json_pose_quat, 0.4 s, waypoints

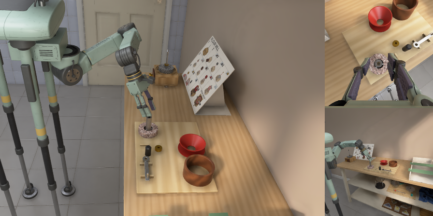R 599 -243 986, 41 -26 -87, -54 -84 -1, 46. Base. Camera 487 -1272 1710, 13 81 -57, 99 -10 8
{"arm": {"position": [0.599, -0.243, 0.986], "rotation": [0.068, 0.928, -0.276, 0.241], "gripper": 0.046}, "base": [0.000, 0.000, 0.000]}

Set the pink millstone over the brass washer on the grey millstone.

{"arm": {"position": [0.600, -0.242, 0.927], "rotation": [0.072, 0.928, -0.275, 0.241]}}
